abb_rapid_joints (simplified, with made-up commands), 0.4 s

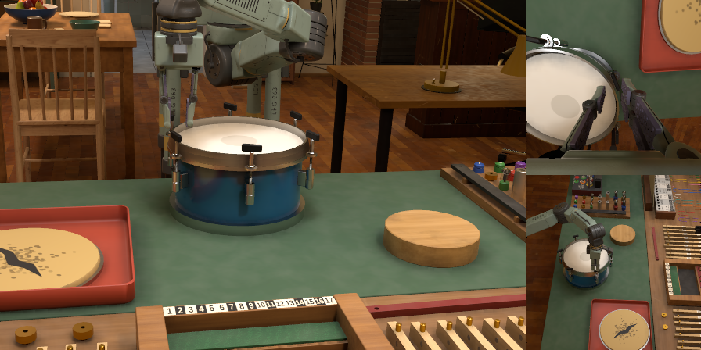R joints -21 108 74 77 -105 -109 123, 748 -186 211, 0 0 -100, -7 -100 0, 26. Torso joints 607. Base. Camera 2031 -313 554, -92 21 -33, 20 98 4
MoveAbsJ [-21.3,108.3,73.5,76.8,-105.0,-109.4,123.5], v10, fine, tool0;
g_MoveTo 26.3;
Set_torso [607.2];
Set_base [0.0,0.0,0.0];

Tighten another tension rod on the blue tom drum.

MoveAbsJ [-29.0,111.1,73.4,87.3,-111.0,-106.5,79.7], v150, fine, tool0;
